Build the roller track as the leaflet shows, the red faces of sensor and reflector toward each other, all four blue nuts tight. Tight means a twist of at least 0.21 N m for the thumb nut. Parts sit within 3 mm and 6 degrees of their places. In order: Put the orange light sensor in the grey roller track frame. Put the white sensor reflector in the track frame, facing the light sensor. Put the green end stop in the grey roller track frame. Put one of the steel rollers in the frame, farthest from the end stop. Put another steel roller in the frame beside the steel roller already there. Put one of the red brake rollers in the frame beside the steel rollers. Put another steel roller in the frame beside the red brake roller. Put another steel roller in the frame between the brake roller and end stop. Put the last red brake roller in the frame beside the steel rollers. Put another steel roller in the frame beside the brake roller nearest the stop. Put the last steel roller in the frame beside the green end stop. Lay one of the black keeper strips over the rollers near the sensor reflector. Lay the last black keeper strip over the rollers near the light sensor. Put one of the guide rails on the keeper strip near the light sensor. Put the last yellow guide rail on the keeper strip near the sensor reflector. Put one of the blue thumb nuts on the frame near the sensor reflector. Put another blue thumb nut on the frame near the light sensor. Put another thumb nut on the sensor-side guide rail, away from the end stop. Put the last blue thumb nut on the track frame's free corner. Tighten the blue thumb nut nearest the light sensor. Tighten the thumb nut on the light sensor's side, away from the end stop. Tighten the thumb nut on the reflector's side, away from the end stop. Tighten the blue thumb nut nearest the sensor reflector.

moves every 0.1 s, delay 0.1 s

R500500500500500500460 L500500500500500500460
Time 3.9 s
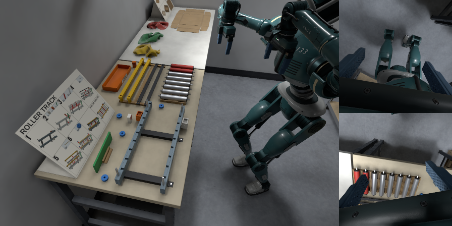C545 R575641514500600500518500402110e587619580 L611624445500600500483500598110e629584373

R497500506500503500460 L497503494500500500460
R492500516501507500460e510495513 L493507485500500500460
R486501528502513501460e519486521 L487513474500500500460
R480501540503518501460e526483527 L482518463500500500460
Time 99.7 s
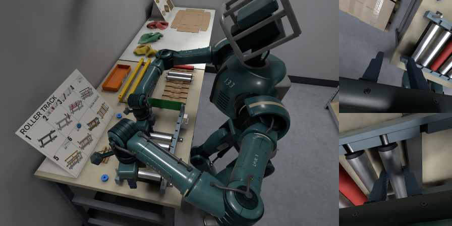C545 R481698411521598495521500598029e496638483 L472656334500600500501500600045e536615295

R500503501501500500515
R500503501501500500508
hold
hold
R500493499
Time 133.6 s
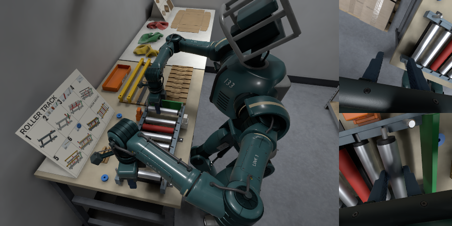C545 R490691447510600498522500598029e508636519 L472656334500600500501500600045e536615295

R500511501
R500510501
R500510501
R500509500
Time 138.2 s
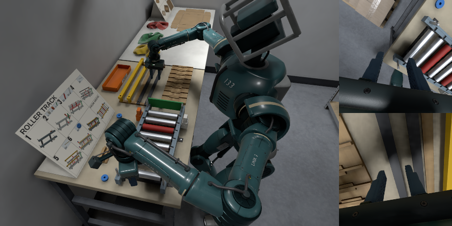C545 R480701529499600500402499522037e551633551 L471655337501600506477495597045e534614296

R500512500 L492491515510458492500e493494505
R500508500 L492491515509458490500
R500505500500500501472 L493492514508460489500
L494493512507467490500
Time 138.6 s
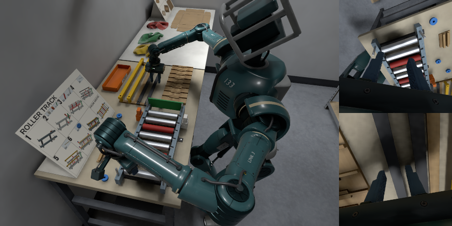C545 R480707529499600500402499522037e550634550 L468651343505598521425490565045e531613298

R500499500500500500500 L495494509505475492500
R500489500 L497497506503483494500
R499478499 L498498504502489496500
R499464496 L499498503502493497500
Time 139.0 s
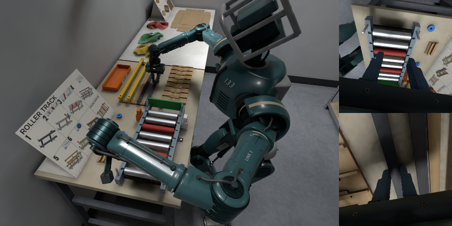C545 R480706529499600500402499522019e551634550 L466649348507595531405497530045e529613299

R498454491 L499499502501496498500
R494451481e492488499 L499500501500498499500
R490454470e482490494
R488468458e472495490 L500500499
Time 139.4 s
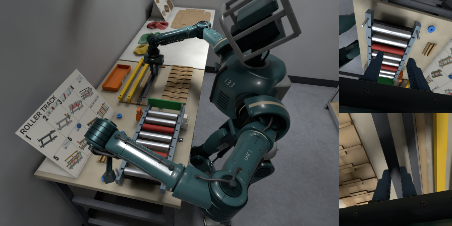C545 R479688525499600500402498522019e550630550 L465648349508594533403500522045e528612300

R487482449
R492490443
R499493441
R505494442
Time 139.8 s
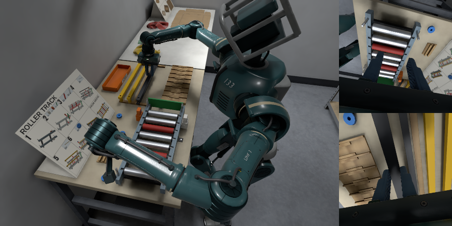C545 R474678504499600501402499522019e537629545 L465648348508594533403500522045e528613300

R510494441
R514494442e473495481 L500500500
R517494443
R519494444
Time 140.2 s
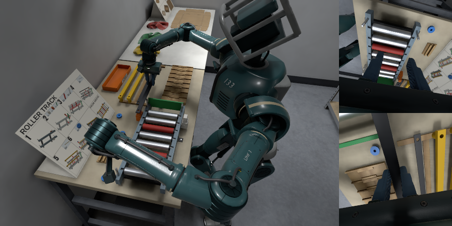C545 R479675476499600501402499522019e522627535 L465648348508594533403500522045e528612300

R519494445
R519494445
R520494444
R520494444
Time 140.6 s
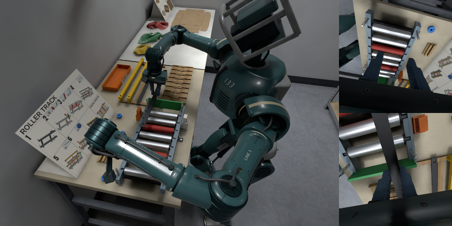C545 R487673452499600501402499522019e509627521 L465648348508594533403500522045e528612300

R520494443
R519494444e478491452
R520494444
R520495444
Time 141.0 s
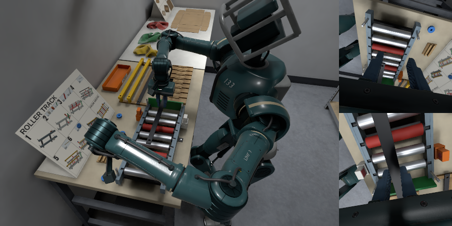C545 R495670431500600500402500522019e501624505 L465648348508594533403500522045e528612300

R519497446
R518502449
R517508455
R512514469
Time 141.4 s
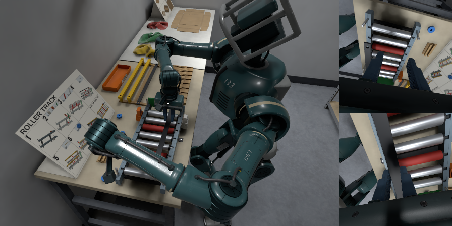C545 R504670405500600501402500522019e495622477 L465648348508594533403500522045e528613300

R506518481
R502516492
R500511498
R500507500
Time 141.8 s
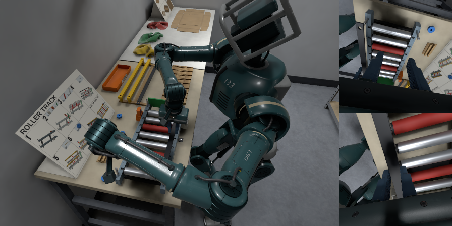C545 R507676398500600500402500522019e495626472 L465648348508594533403500522045e528613300

R500504501
R500502500
hold
hold
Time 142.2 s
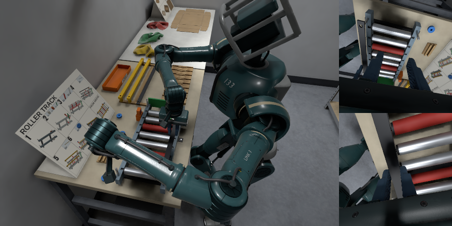C545 R507678398500600500402500522019e495626472 L465648348508594533403500522045e528613300

hold
R502504505
R505508508
R504509506499501500500
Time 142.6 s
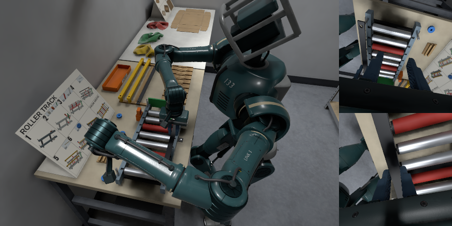C545 R507679399500600500402500522019e495627473 L465648348508594533403500522045e528613300

R501508502
R500507501
R500506500
R500505500
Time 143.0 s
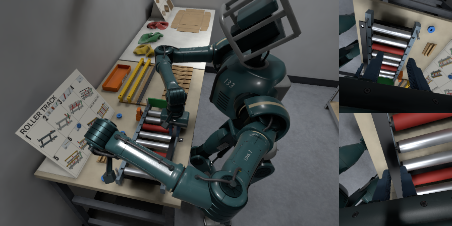C545 R508683400500600499403501522019e495629475 L465648348508594533403500522045e528613300

R500504500
hold
hold
hold
R499508500
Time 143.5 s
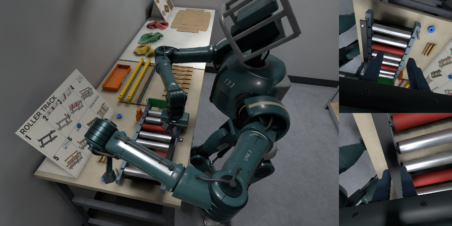C545 R508684400500600499403501523019e495630475 L465648348508594533403500522045e528613300

R499516500
R500519501
R500517501
R500514501
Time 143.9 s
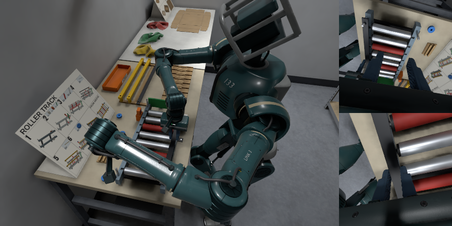C545 R508689400501600499403501522019e495632475 L465648348508594533403500522045e528613300

R500510500
R500506500
R500504500
hold
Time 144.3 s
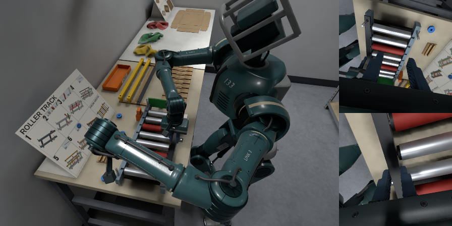C545 R508694400500600499403501523019e495635475 L465648348508594533403500522045e528613300

hold
hold
R500500500501500500514
R500500500501500500513
hold
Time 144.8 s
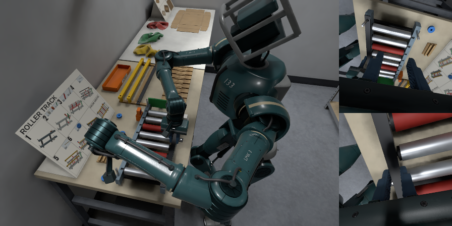C545 R508695400501600500403501522025e495635474 L465648348508594533403500522045e528613300

hold
R498494501
R498484502
R496475511
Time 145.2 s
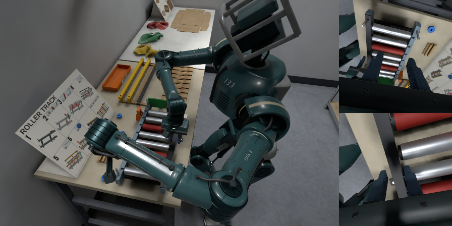C545 R508694400501600500403501523032e495635474 L465648348508594533403500522045e528613300

R492472527
R487476542500500499505
R484485551
R483493556
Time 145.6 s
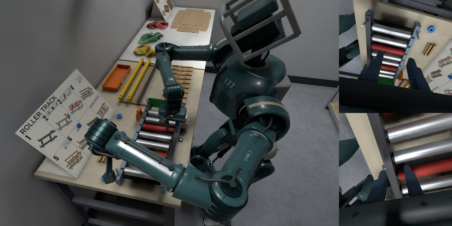C545 R505683411500600500403501522033e496629486 L465648348508594533403500522045e528613300

R482496559500500500500
R483498559
R483498558
R482498558
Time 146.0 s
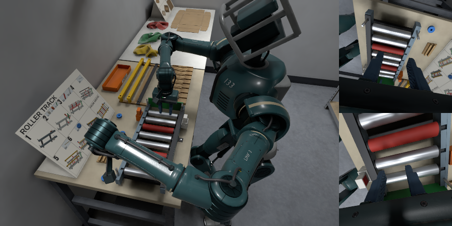C545 R497681436500600499403500522037e503628511 L465648348508594533403500522045e528613300

R482498559
R482499560
R482499559
R482498558
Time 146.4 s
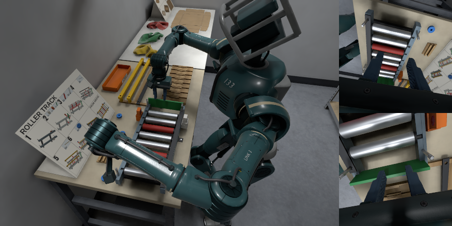C545 R489680464500600499403500522037e521628535 L465648348508594533403500522045e528613300

R483498557e532497526
R483498559e530496521
R483498559e527498517
R483499558e523499513
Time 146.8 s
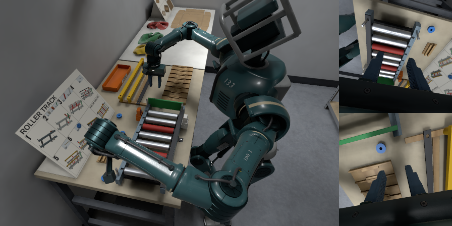C545 R481679489500600499403500522037e535628544 L465648348508594533403500522045e528612299

R482498558
R482500558
R483505557
R485514552
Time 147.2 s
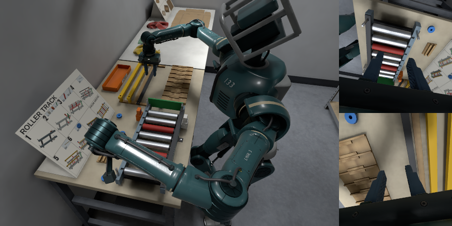C545 R475679511500600500403500522037e541627547 L465648348508594533403500522045e528612299

R487525545
R491531532
R495530517
R497524506
